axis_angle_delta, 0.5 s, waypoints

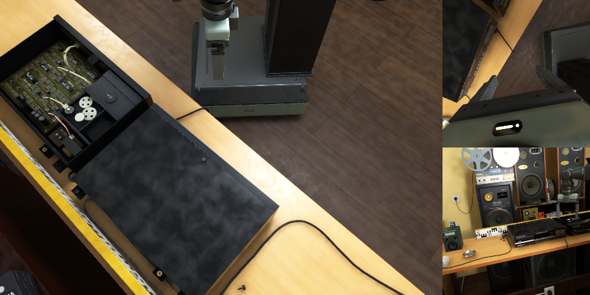R 137 579 222, 2 2 -100, 2 -100 -2, 99. Camera 125 1115 910, 1 -40 -92, -100 2 -2

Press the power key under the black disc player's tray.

position: -3.5 6.4 0.9; rotation: 0.49 -0.60 0.63 18.3; gripper: 0.3
